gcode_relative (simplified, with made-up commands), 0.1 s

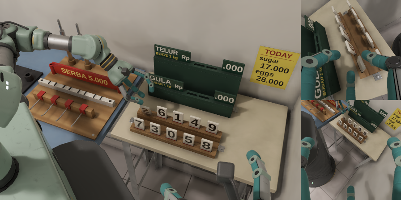R 298 -208 414, 32 68 -66, 79 -58 -21, 142, tips 0 -82 147, 71 41 147, -71 41 147. L 442 283 134, 41 -61 -68, -83 -56 0, 48, tips 0 32 147, 27 -16 147, -27 -16 147. Base. Camera 131 -311 836, 33 59 -74, 84 -54 -5

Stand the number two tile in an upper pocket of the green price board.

T2 G91 G1 X0.4 Y0.8 Z-11.4 A-0.1 B0.2 C0.7 S48.0
